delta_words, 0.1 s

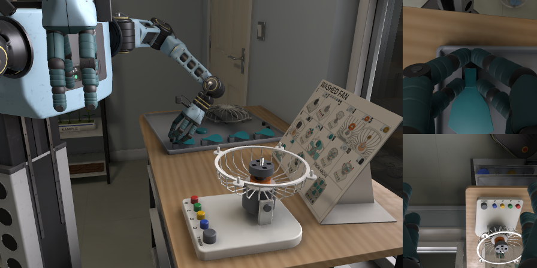R -173 112 486, 0 100 0, -25 0 97, 112, tips 19 -66 131, 19 66 131, -19 66 131, -19 -66 131. L -86 434 1148, -60 78 -20, -33 -1 94, 0, tips 18 7 131, 19 -6 131, -19 -13 131, -19 14 131. Base. Camera 483, 0 34 94, 100 -1 0

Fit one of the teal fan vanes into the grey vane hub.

R right 0i500500500 L up 12t500497498i500504498m500504498r500496498 B500500500
